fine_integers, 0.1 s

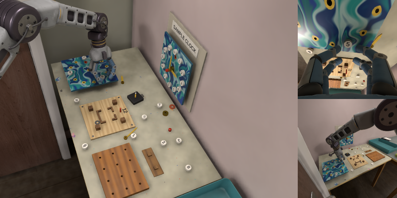R 870 336 869, 1 -25 -97, 99 15 -3, 35, tips 18 -23 146, 18 29 147, -18 23 146, -18 -22 146. Base. Camera 630 -572 1723, 32 60 -73, 91 -40 7
87032,33646,86864,19169,22460,-2766,3521,1842,-2269,14625,1842,2852,14663,-1842,2253,14629,-1842,-2205,14632,0,0,0

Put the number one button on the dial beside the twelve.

87475,29118,87265,18887,22847,-2592,3399,1842,-2258,14625,1842,2703,14663,-1842,2265,14624,-1842,-2217,14627,-1,-20,-1
